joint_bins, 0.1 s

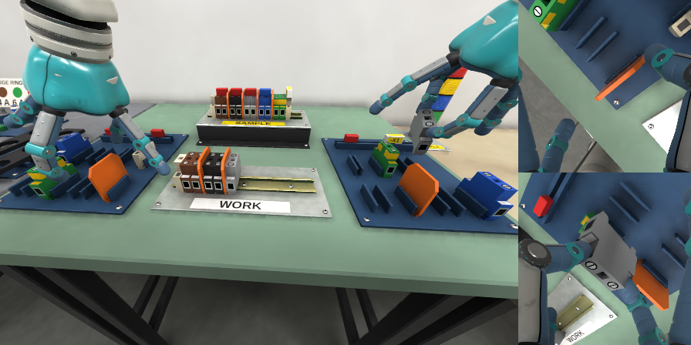R joints 108 62 -113 120 -100 47 85, 459 -198 111, 32 13 -94, -95 7 -31, 33, tips 0 -23 122, 76 0 122, 0 24 122, -76 0 122. L joints 99 57 -106 124 -90 83 87, 357 267 78, -3 37 -93, 100 6 -1, 81, tips 0 47 123, 92 0 113, 0 -47 123, -96 0 108. Torso joints 455. Base. Head 7 36. Camera 163 11 208, 80 10 -59, 13 -99 0

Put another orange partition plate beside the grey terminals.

128 122 129 127 131 127 129 37 128 128 128 128 128 128 128 128 128 128 128 128 127 126 126 127 126 126 129 165 128 128 128 128 128 128 128 128 128 128 128 128 128 128 128 128 128 128
